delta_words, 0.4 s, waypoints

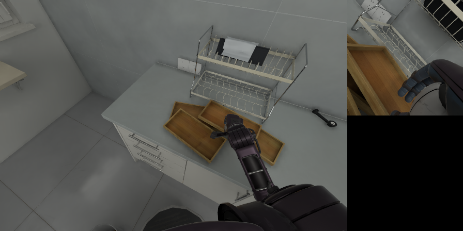R 234 547 365, 9 96 28, 24 -29 93, 21, tips 13 23 104, 18 57 105, 3 57 105, -10 58 102, -23 60 92. Base. Head -16 52. Camera 1438, 0 79 61, 100 0 0

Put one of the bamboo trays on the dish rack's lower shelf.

R right 5 down 40 away 8 open 3t500498500i500502500m500501500r500500500l500500500 B500500500
